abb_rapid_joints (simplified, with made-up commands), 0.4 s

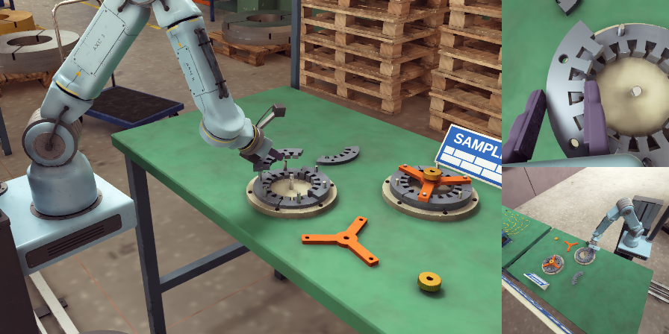R joints 32 32 -25 128 -51 -59 -132, 452 -322 86, 78 -7 -63, -9 -100 1, 38. Torso joints 498. Base. Camera -343 -1116 636, 59 66 -46, 74 -68 -2
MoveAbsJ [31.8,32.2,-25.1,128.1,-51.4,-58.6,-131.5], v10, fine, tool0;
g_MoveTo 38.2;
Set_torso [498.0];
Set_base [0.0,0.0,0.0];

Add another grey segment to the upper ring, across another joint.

MoveAbsJ [32.4,34.7,-24.3,128.7,-48.0,-60.5,-133.5], v50, fine, tool0;
g_MoveTo 26.5;
Set_base [0.1,0.0,0.0];
